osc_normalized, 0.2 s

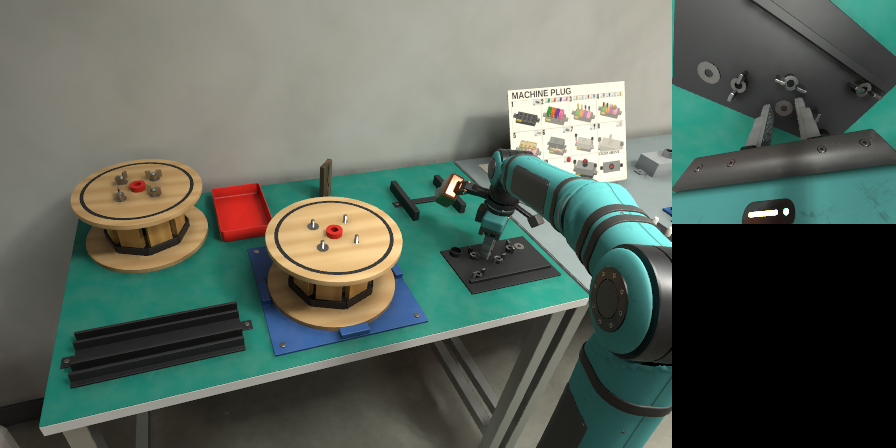R 479 -378 17, 0 0 -100, -37 93 0, 31. Camera 38 474 728, 61 -51 -60, -61 -79 5

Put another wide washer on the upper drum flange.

[0.000, 0.000, 0.000, 0.000, 0.000, 0.000, 1.00]
